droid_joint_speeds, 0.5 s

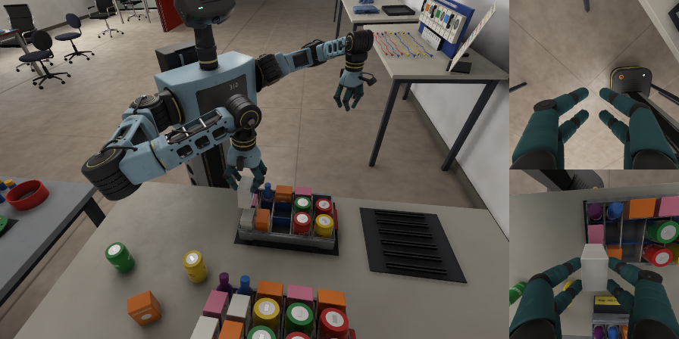R joints 92 43 -77 119 101 -104 39, 376 -129 203, -5 -4 -100, 79 62 -6, 30, tips 18 -22 130, 19 24 131, -19 24 131, -19 -23 131. L joints 128 97 -105 123 -81 112 -67, 332 402 230, 0 0 -100, -10 -100 0, 14, tips 18 15 131, 19 -15 131, -19 -16 131, -19 15 131. Torso joints 675. Base. Camera 810 -420 703, -60 45 -66, 64 76 -6

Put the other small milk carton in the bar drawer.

[0.06, -0.30, -0.07, -0.22, -0.01, 0.04, 0.02, 0.86, 0.000, 0.000, 0.000, 0.000, 0.000, 0.000, 0.000, 0.000, 0.000, 0.000, 0.000, 0.000, 0.00, 0.00, 0.00, 0.00, 0.01, 0.01, 0.01, 0.88, 0.000, 0.000, 0.000, 0.000, 0.000, 0.000, 0.000, 0.000, 0.000, 0.000, 0.000, 0.000, -0.002, 0.000, 0.000, 0.000]
